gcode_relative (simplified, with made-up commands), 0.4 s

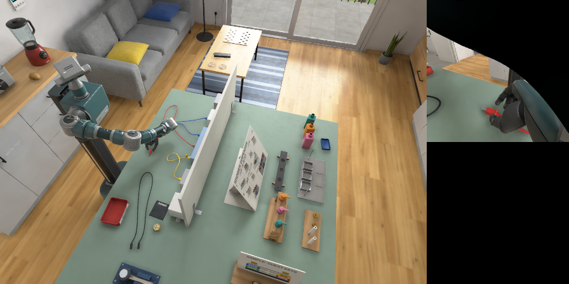R 388 7 881, -5 -61 -79, -99 -9 13, 11, tips 15 28 124, 15 65 125, 7 43 74, -10 40 66, -21 39 59. Base. Camera 1089 -829 2289, -17 57 -80, 96 28 -1

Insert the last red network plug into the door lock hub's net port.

G91 G1 X0.4 Y-6.5 Z-14.6 A0.0 B0.0 C0.0 S11.5
